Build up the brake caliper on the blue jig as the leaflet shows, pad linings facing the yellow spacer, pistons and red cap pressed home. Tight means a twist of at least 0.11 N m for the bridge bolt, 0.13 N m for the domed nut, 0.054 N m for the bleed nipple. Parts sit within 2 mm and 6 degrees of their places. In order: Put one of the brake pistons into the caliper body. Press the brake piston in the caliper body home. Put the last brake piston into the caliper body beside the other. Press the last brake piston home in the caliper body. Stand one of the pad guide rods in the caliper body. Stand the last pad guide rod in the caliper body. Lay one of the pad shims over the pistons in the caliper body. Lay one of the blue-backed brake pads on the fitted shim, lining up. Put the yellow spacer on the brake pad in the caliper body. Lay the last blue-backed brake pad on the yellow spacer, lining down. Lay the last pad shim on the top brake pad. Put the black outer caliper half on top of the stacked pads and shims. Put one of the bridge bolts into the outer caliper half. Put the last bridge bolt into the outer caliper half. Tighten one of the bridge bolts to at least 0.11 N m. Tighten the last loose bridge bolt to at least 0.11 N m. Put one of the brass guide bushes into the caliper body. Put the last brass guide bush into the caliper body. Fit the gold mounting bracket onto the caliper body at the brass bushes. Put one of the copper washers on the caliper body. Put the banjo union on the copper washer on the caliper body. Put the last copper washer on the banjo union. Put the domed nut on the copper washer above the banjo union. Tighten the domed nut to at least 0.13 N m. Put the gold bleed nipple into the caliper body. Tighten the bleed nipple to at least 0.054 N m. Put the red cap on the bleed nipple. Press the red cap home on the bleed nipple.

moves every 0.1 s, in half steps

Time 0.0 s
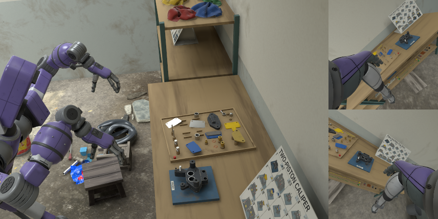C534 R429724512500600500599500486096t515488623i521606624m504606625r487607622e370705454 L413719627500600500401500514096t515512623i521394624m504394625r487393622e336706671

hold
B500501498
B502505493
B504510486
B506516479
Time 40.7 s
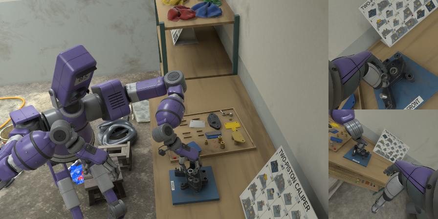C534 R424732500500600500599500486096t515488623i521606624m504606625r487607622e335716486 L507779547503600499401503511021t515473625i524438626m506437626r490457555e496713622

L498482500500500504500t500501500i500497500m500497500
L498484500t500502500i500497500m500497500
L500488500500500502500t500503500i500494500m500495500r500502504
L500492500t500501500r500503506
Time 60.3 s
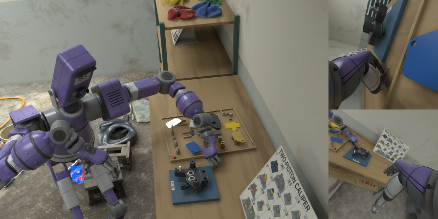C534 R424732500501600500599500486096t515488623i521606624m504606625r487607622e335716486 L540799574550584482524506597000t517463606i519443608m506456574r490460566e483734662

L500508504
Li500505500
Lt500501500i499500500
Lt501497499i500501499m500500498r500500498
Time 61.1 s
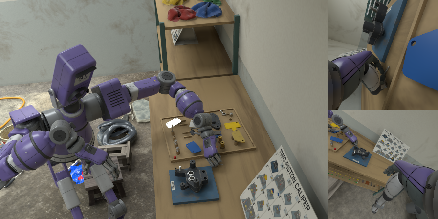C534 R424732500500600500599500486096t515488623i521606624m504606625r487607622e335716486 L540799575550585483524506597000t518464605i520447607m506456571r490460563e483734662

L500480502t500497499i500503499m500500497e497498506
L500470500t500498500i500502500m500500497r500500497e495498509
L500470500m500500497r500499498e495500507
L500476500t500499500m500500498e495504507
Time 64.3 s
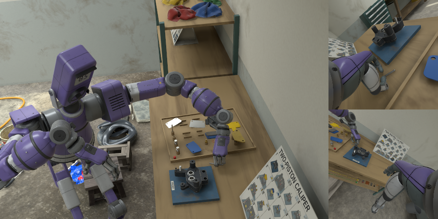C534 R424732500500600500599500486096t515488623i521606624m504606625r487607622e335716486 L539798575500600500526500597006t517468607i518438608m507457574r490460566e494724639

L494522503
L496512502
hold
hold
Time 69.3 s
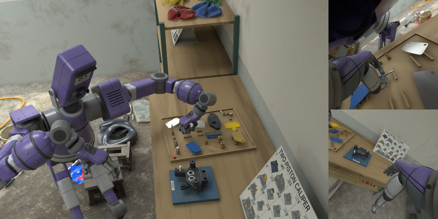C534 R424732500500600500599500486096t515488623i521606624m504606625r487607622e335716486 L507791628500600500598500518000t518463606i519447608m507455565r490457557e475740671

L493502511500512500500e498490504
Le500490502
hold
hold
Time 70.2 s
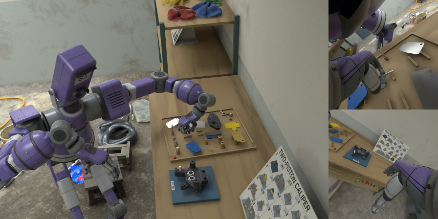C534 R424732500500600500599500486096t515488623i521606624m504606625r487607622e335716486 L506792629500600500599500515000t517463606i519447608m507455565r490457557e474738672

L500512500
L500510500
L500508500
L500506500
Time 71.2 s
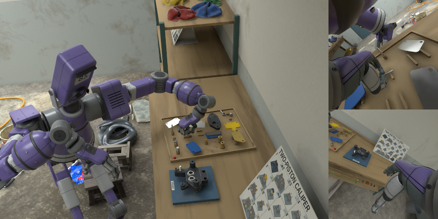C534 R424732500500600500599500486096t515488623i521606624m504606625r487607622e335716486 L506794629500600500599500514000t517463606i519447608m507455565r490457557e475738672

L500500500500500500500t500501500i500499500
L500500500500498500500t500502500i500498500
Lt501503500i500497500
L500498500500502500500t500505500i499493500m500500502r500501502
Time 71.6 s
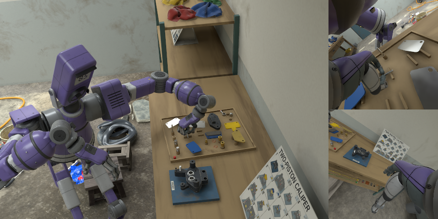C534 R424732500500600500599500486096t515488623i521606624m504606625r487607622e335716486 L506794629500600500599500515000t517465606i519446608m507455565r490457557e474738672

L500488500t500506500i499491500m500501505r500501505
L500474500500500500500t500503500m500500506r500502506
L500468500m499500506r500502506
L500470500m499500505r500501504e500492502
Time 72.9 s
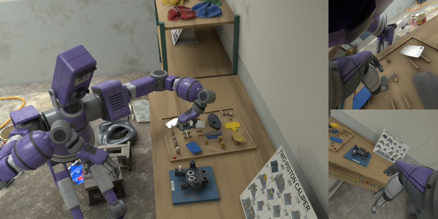C534 R424732500500600500599500486096t515488623i521606624m504606625r487607622e335716486 L506787629500600500599500514008t518469606i518436608m506456574r490460566e474736672

L500488500
L500488500
hold
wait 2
Lt500501502i499499502
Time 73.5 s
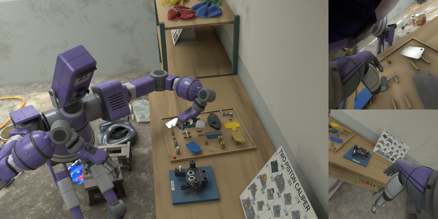C534 R424732500500600500599500486096t515488623i521606624m504606625r487607622e335716486 L506785629500600500599500514008t518469606i518436608m506456574r490460566e474736672

Lt501507509i498491510
Lt501522517i497475517
Lt501535516i498466514
Lt498535508i500471506
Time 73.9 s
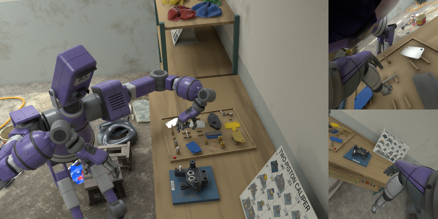C534 R424732500500600500599500486096t515488623i521606624m504606625r487607622e335716486 L506785629500600500599500514050t519496625i515406626m506456574r490460566e474736672

Lt497523500i501482498
Lt497510498
Lt498504499
hold
hold
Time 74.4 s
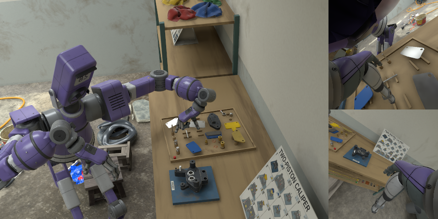C534 R424732500500600500599500486096t515488623i521606624m504606625r487607622e335716486 L506785629500600500599500514070t515512623i516398625m506456574r490460566e474736672

L500500502482502500500t500491501i499504500e485500514
L501498506462504500500t500489501i499509500e473500525
L501498512439506499500t500487501i500510500
L502498514425506499500t500487500i500506499
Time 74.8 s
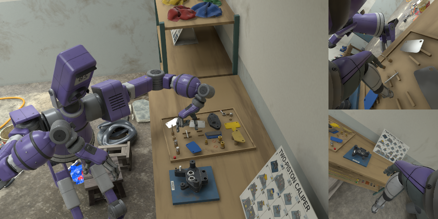C534 R424732500501600500599500486096t515488623i521606624m504606625r487607622e335716486 L506785629500595469599503510053t515500624i515409626m506456574r490460566e470737676

L501500512430506500500t500487500i500507499
L501502508446506500500t500487500i500511500e477520513
L502502504468504500500t500487500i500512500e489510505
L500500502484502500500t500489500i500512500
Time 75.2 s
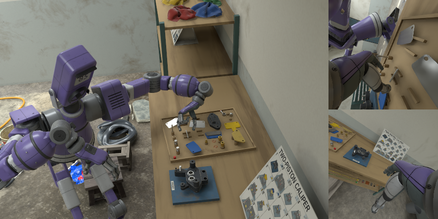C534 R424732500500600500599500486096t515488623i521606624m504606625r487607622e335716486 L507784629499579439600506506031t515485624i515420626m506456574r490460566e465742679

Lt500491500i500512500
L500500500498500500500t500492500i500512500
Lt500492500i500513500
Lt500491500i500506500
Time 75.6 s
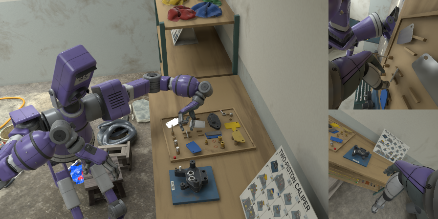C534 R424732500500600500599500486096t515488623i521606624m504606625r487607622e335716486 L507784629498578438600506505014t515475624i515435626m506456574r490460566e465743679

Lt500498500i500504500
Lt500496499i500506498m500500499r500500499
Lt500499500i500503500m500500501r499500500
Li500502500r499500500
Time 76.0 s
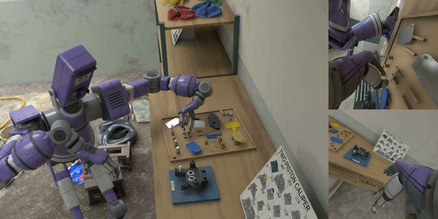C534 R424732500500600500599500486096t515488623i521606624m504606625r487607622e335716486 L507784629498578438600506505008t515471624i515439625m506456574r490460566e465743679

Lt500495499i500504499m500500499r500500499
L500508502t500498500i500499500m501500500r501500500
L498518502504498500500
L498526504m500500501r500500501
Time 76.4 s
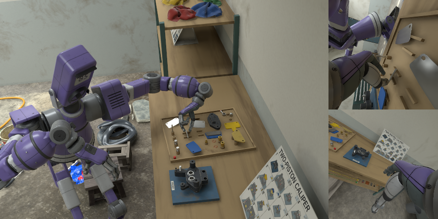C534 R424732500500600500599500486096t515488623i521606624m504606625r487607622e335716486 L506786630499579439600506506006t515468624i516439625m507456574r490460566e464743679

L498528504
L501526506
L501524506
L500518504
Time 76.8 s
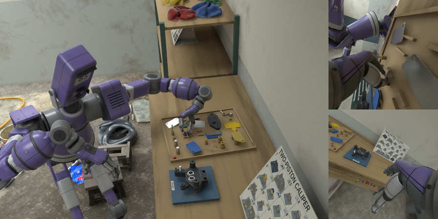C534 R424732500500600500599500486096t515488623i521606624m504606625r487607622e335716486 L507792631499579439600506506007t515469624i516438625m506456574r490460566e464745679

hold
hold
hold
Lt500495500i500505500
hold
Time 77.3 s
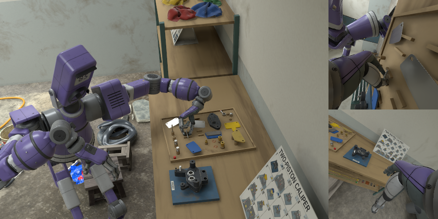C534 R424732500500600500599500486096t515488623i521606624m504606625r487607622e335716486 L507792631499579439600506506004t515467624i516440626m506456574r490460566e464745679

Lt500495500
Lt500496500i501505500
Lt500496500i501505500
Lt500496500i501505500
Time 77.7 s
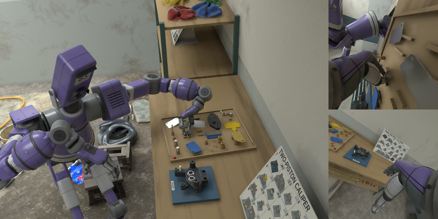C534 R424732500500600500599500486096t515488623i521606624m504606625r487607622e335716486 L506792631499579439600506506000t515463625i516444626m506456574r490460566e464745679

Lt500498499i500503499
Lt501494498i501507497m500500498r500500498
Lt501493497i501508496m500500497r500500497
Lt500491497i501508497
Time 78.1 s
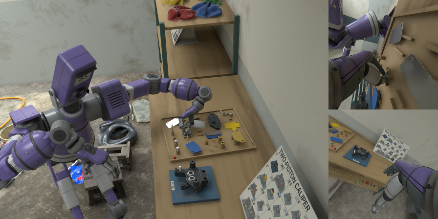C534 R424732500500600500599500486096t515488623i521606624m504606625r487607622e335716486 L506792631499579439600506506000t515462624i516446625m506456572r490460564e464745679

L500494500m500500497r500500497
L500482500t500492498i501507498m500500497r500500497
L500472500t501492498i501508498m500500497
L500466500m500500497r500500497e502490502
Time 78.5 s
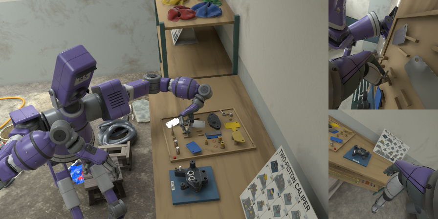C534 R424732500500600500599500486096t515488623i521606624m504606625r487607622e335716486 L507788631499579439600506506000t515462624i516445626m506456569r490460561e464744679

L500472500e502490502
L500482500t502493498m500500497r500499498
L498492500
L500496500
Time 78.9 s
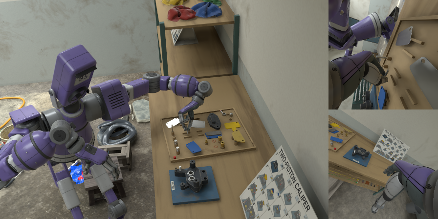C534 R424732500500600500599500486096t515488623i521606624m504606625r487607622e335716486 L506785631499579439600506506000t515462624i516446626m506456566r490459559e464743680

L500498500m500499498r500499499
hold
hold
L500498498
L499486494502496502500
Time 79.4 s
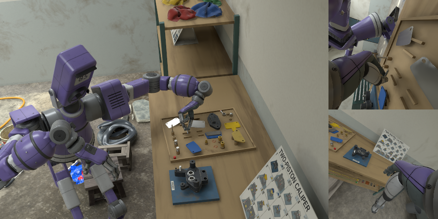C534 R424732500500600500599500486096t515488623i521606624m504606625r487607622e335716486 L506784631499579439600506507000t515462624i516446626m506455564r490458558e464743680

L500472486506490501500
L501472470514478502500
L501480454521466504500
L501482437527454507500e498488504
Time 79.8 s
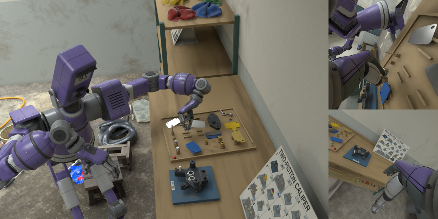C534 R424732500500600500599500486096t515488623i521606624m504606625r487607622e335716486 L507780624508586450596506526000t515462624i516446626m506455564r490458558e463742680

L502482427531446510500e508480499
L503482423532442516500e519474492
L507482421530442519500
L507482421529442523500
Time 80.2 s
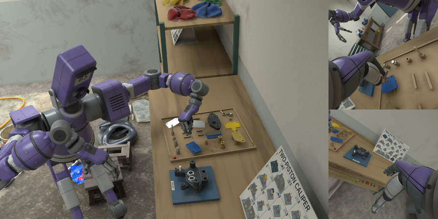C534 R424732500500600500599500486096t515488623i521606624m504606625r487607622e335716486 L508776609512596475578506563000t515462624i516446626m506455564r490458558e466738679

L507482421525442523500
L509482422523440527500
L509482424520442530500
L511484424516440532500
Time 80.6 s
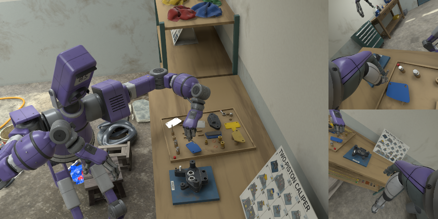C534 R424732500500600500599500486096t515488623i521606624m504606625r487607622e335716486 L509773594498600494544506589000t515462624i516446626m506455564r490458558e475733672

L511486424514440533500
L510484428510442533500
L510484428506442534500
L510486430502442536500
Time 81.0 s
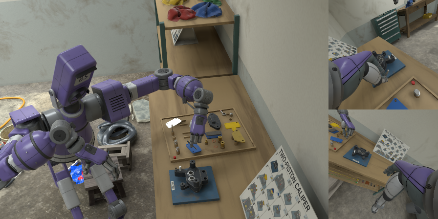C534 R424732500500600500599500486096t515488623i521606624m504606625r487607622e335716486 L511769579476597496503505600000t515462624i516446626m506455564r490458558e482730664

L510486430498442536500
L510486432494442535500
L510486430490440533500
L509488435488442532500
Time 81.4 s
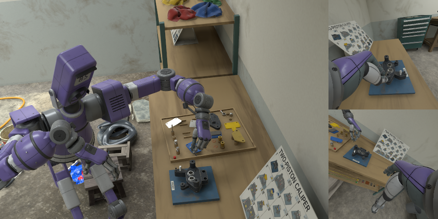C534 R424732500500600500599500486096t515488623i521606624m504606625r487607622e335716486 L512766563458588477461505592000t515462624i516446626m506455564r490458558e485729660

L507488435484442532500
L505488435481442530500
L505488437479442527500
L503490441476446523500
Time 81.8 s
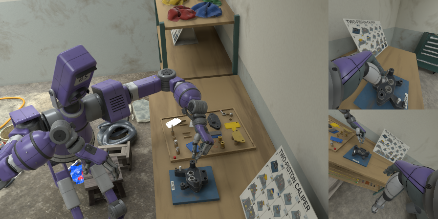C534 R424732500500600500599500486096t515488623i521606624m504606625r487607622e335716486 L513763549456574448427504568000t515462624i516446626m506455564r490458558e486729659

L502492447476450519500
L501502456480458514500
L500516464483466510500
L501528470485474510500
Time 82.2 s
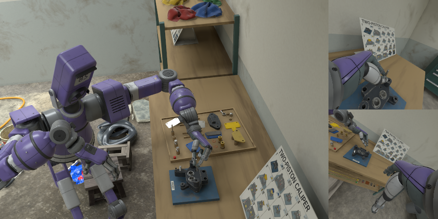C534 R424732500500600500599500486096t515488623i521606624m504606625r487607622e335716486 L514764539467562429411504545000t515462624i516446626m506455564r490458558e487729657

L501534478487480508500
L500542486493486505500
L499538494
L500526498498496500500
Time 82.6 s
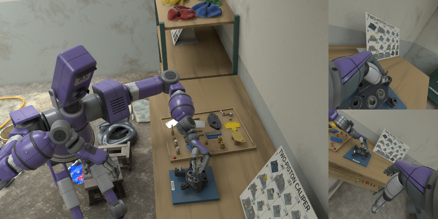C534 R424732500500600500599500486096t515488623i521606624m504606625r487607622e335716486 L514772536471557423407503538000t515462624i516446626m506455564r490458558e488729654

L502512500
L502504502
hold
hold
L500500500
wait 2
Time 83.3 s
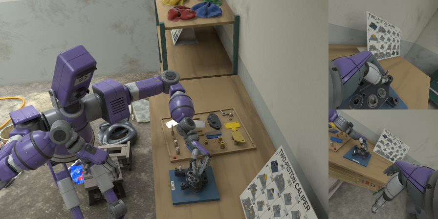C534 R424732500500600500599500486096t515488623i521606624m504606625r487607622e335716486 L514773536471557423407504537000t515462624i516446626m506455564r490458558e489729653

L500502500504500500500
L500502500506500499500
L500502500506500499500
L500502502506500499500
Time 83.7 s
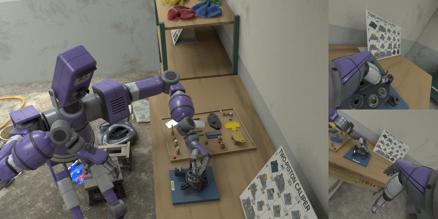C534 R424732500500600500599500486096t515488623i521606624m504606625r487607622e335716486 L514773537472559425407502537000t515462624i516446626m506455564r490458558e489729653

hold
hold
L500504500502500500500
L500506500
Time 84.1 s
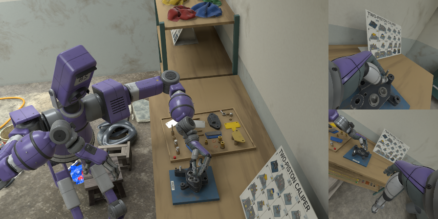C534 R424732500500600500599500486096t515488623i521606624m504606625r487607622e335716486 L514774537472561426407502537000t515462624i516446626m506455564r490458558e489729653

L500508500
L500508500
hold
hold
hold
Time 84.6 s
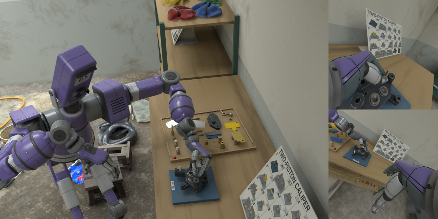C534 R424732500500600500599500486096t515488623i521606624m504606625r487607622e335716486 L514775537472561426407502537000t515462624i516446626m506455564r490458558e489729652

L500508500
L500514500
L500518500
L500518500
